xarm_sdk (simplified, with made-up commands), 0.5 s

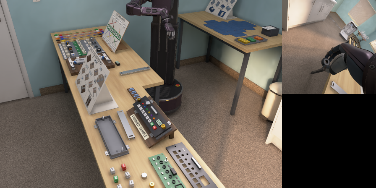R 427 159 980, 0 0 -100, 71 71 0, 21, tips 13 21 104, 21 56 106, 5 54 105, -8 34 49, -17 32 46. Base. Camera 2313 485 1707, -80 -24 -55, -29 96 0
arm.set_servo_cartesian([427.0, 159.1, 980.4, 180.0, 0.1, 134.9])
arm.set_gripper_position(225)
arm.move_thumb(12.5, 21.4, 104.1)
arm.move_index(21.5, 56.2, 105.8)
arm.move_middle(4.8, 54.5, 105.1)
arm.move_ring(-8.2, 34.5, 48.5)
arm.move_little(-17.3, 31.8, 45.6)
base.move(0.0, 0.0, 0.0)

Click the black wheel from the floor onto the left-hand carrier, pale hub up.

arm.set_servo_cartesian([428.5, 158.7, 979.9, 180.0, 0.0, 134.9])
arm.set_gripper_position(66)
arm.move_thumb(15.5, 44.9, 95.6)
arm.move_index(19.0, 44.5, 102.4)
arm.move_middle(4.5, 43.2, 100.1)
arm.move_ring(-8.3, 34.6, 48.0)
arm.move_little(-16.8, 31.8, 46.0)
base.move(139.5, -27.2, -10.4)
